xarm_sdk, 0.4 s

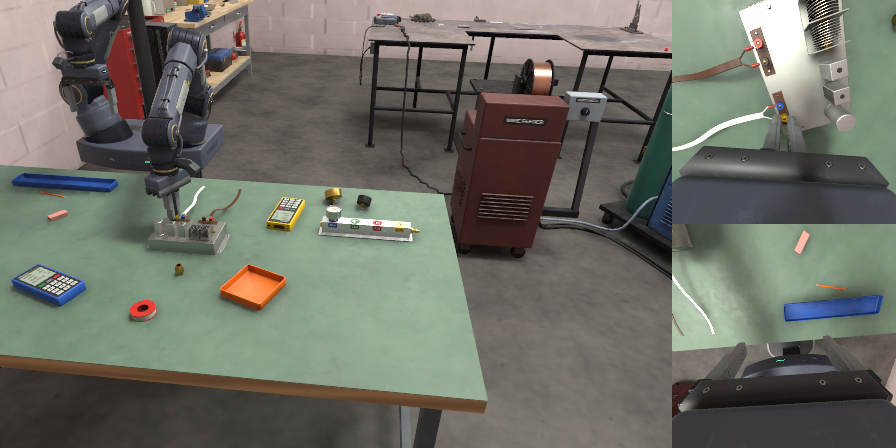R 376 30 260, 0 0 -100, 0 -100 0, 110. L 582 317 57, 0 0 -100, 93 -38 0, 9. Base. Camera 1637 842 697, -85 -7 -52, -10 99 3
right.set_servo_cartesian([376.3, 29.8, 260.4, 179.9, 0.1, 0.0])
right.set_gripper_position(850)
left.set_servo_cartesian([582.4, 317.1, 56.9, 179.9, -0.2, 67.9])
left.set_gripper_position(67)
base.move(0.0, 0.0, 0.0)

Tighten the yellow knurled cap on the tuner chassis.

right.set_servo_cartesian([376.3, 29.8, 260.4, 179.9, 0.0, 0.0])
left.set_servo_cartesian([580.6, 318.6, 56.8, 180.0, -0.1, 36.5])
left.set_gripper_position(183)
